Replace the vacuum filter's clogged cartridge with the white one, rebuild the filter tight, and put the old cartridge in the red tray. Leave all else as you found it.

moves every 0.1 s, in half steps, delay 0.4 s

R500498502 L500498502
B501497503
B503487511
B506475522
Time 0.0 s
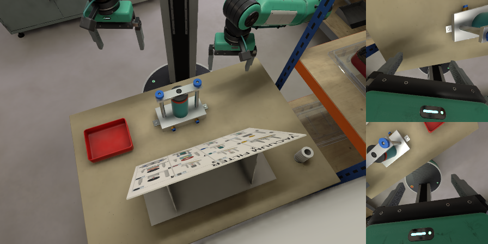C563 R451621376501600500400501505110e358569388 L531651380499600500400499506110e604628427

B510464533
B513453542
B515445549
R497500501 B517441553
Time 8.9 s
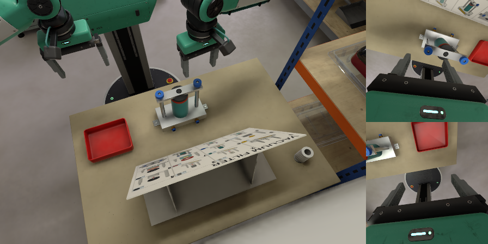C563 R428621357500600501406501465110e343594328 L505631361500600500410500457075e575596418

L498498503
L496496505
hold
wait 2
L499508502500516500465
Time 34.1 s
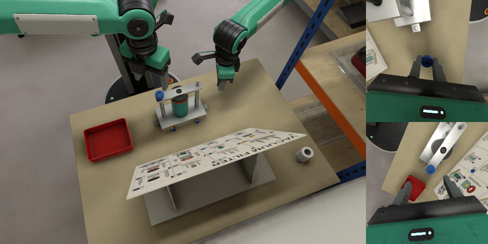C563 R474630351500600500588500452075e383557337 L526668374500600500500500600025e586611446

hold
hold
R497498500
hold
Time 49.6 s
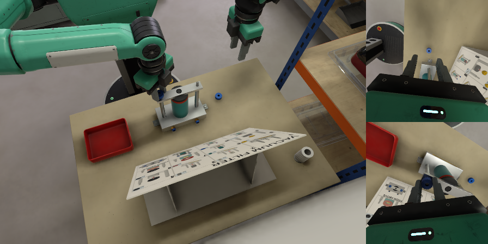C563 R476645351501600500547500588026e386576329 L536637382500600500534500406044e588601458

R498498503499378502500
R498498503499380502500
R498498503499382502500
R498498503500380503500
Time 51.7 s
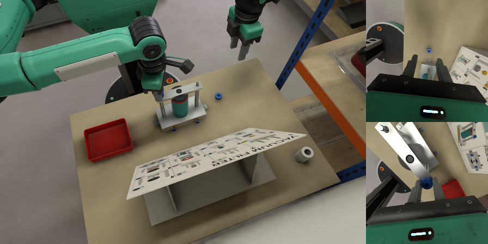C563 R476645351501600500491500400034e386592326 L536637382500600500534500406044e588601458

R497498500500594500500
R497498500498614499500
R497498500500618497500e500484503
R499498502500618497500
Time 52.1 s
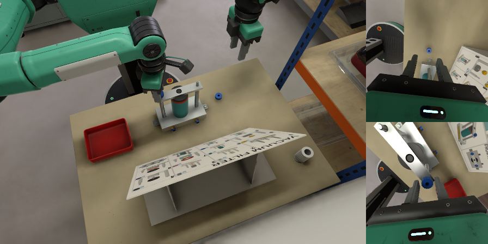C563 R476645351500600500488500401035e386592326 L536637382500600500534500406044e588601458

R497498500500620497500
R496498502501620498500
R496498502501620498500
R497498500498620499500e502480504
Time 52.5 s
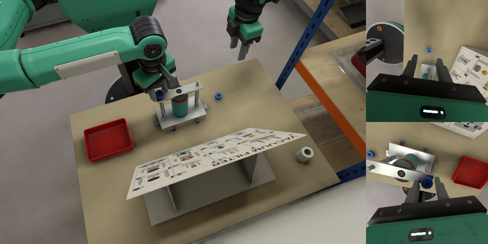C563 R476645351500600500423500437036e386590326 L536637382500600500534500406044e588601458

R499498502498620499500
R499498502501618498500
R497498500501620498500e501480506
R497498500498618499500
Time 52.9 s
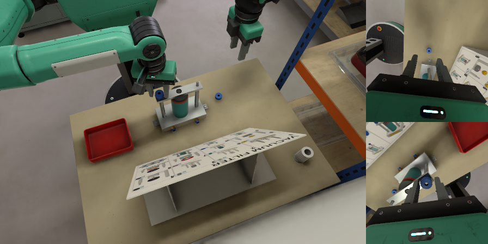C563 R476645351500600500402500520036e386587327 L536637382500600500534500406044e588601458

R497498500498620499500
R498498503500618497500
R497498500500618497500e502476507
R497498500500620500500
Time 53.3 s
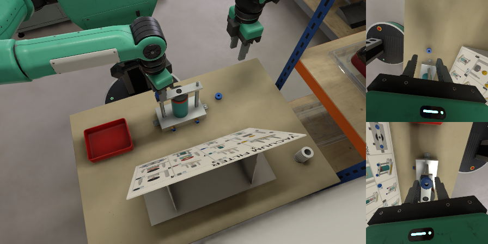C563 R476645351500600500454500589036e386582328 L536637382500600500534500406044e588601458

R498498503500620500500
R498498503498620499500
R497498500500620497500e506470512
R497496500500618497500
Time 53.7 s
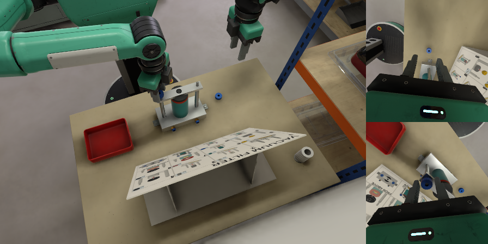C563 R476645351500600500540500592036e386577329 L536637382500600500534500406044e588601458

R497498500501612498464
R496498502500570500500
R497498500500526500500
hold
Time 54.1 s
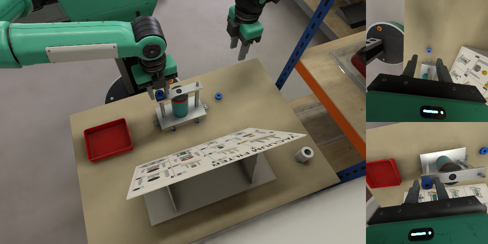C563 R476645351500600500596500527036e387571331 L536637382500600500534500406044e588601458

R496498502500492500500
R496498502500450500500
R496498502499406502500
R496498502499384502500
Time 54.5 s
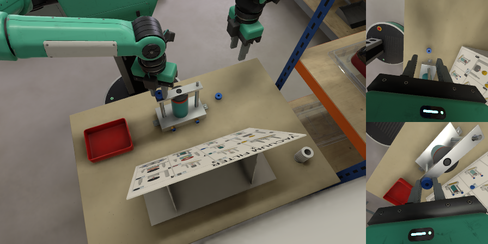C563 R477645351500600500597500474026e387567333 L536637382500600500534500406044e588601458

R496498502500378503500
R496498502500380503500e502526491
R496498502500382503500
R496498502499380502500
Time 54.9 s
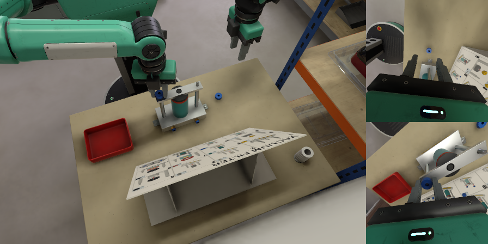C563 R477645351500600500600500508026e387570332 L536637382500600500534500406044e588601458

R496498502499380502500
R496498502499380502500
R498498503499380502500
R498498503499382502500e505518496
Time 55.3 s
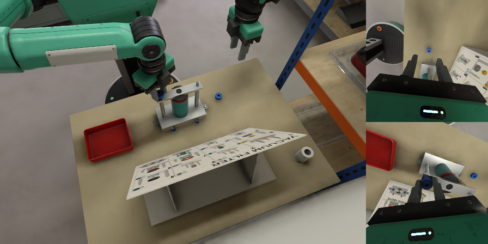C563 R476645351501600500556500583026e386576329 L536637382500600500534500406044e588601458

R498498503499380502500
R498498503499380502500
R498498503499380502500
R498498503499380502500
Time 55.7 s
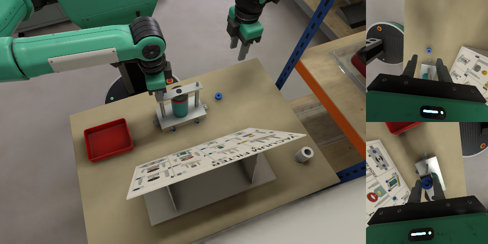C563 R476645351501600500471500596026e385582328 L536637382500600500534500406044e588601458

R496498505500380503500e504516498
R496498505500380503500
R496498505500380503500
R495496504500380503500
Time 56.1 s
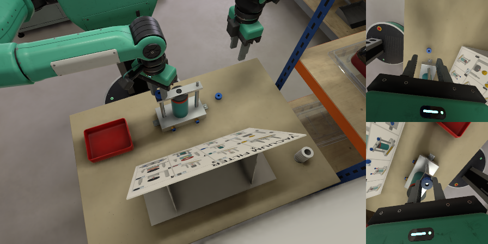C563 R476645351501600500407501538026e386586327 L536637382500600500534500406044e588601458

R496496502500380503500e506512499
R496494502500382503500
R495494504500390503500
R496496502500430500500
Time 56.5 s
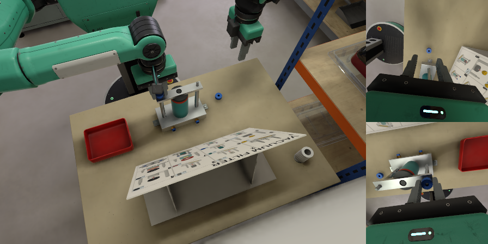C563 R477645351501600500412501452026e386590326 L536637382500600500534500406044e588601458

hold
R496498502500496500500
hold
hold
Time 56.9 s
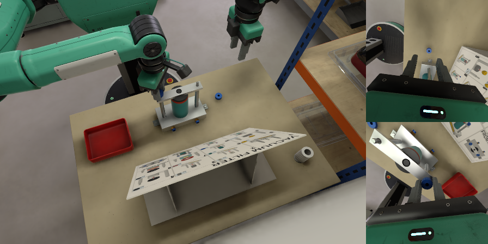C563 R476644351500600500479500402026e386592326 L536637382500600500534500406044e588601458

R495478504
R495460504500504500500
R489456504500508500500
R482466504500514500500 L494496501
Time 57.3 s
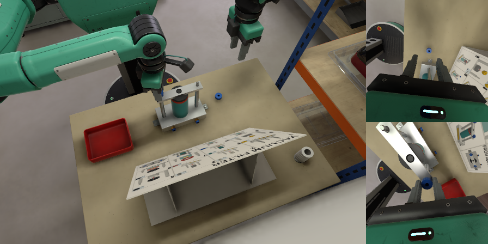C563 R477644351501600500491500400026e386593326 L536637382500600500534500406044e588601458

R470480507500524500500 L480496490501502498500
R457492510500534500500 L461496478
R439512514500548500500e451494495 L441494465
R427530517501560498500e441502495 L425492456
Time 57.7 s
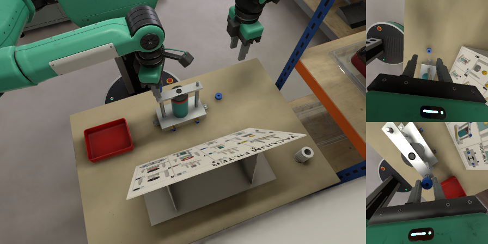C563 R476638351501600500489500401026e385589326 L536637382500600500534500406044e588601458

R424544518501562498500 L413490449
R426552519502562501500 L407490447
R426558519502562501500 L405492446e459486391
R428558518500562500500 L404492445e454484395
